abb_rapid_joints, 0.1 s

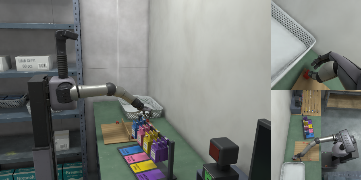R joints 95 -8 38 51 -109 -25 97, 673 102 51, 17 21 -96, 98 0 17, 15, tips 13 26 104, 20 53 105, 5 53 105, -9 34 55. Torso joints 821. Base. Camera 207 -1529 721, 21 94 -26, 98 -21 1
MoveAbsJ [95.5,-7.9,38.3,51.0,-109.4,-24.9,97.1], vmax, fine, tool0;
g_MoveTo 14.5;
Set_thumb [12.6,25.6,104.3];
Set_index [19.6,53.0,105.5];
Set_middle [4.9,52.5,105.0];
Set_ring [-8.8,33.8,55.5];
Set_torso [821.5];
Set_base [0.0,0.0,0.0];

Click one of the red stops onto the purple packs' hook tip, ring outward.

MoveAbsJ [94.9,-8.0,38.0,50.7,-110.0,-24.9,97.9], vmax, fine, tool0;
g_MoveTo 17.6;
Set_thumb [12.6,22.5,104.3];
Set_index [19.6,56.0,105.4];
Set_middle [4.9,55.5,105.0];
Set_ring [-8.9,34.1,54.7];
Set_base [0.1,0.1,0.0];
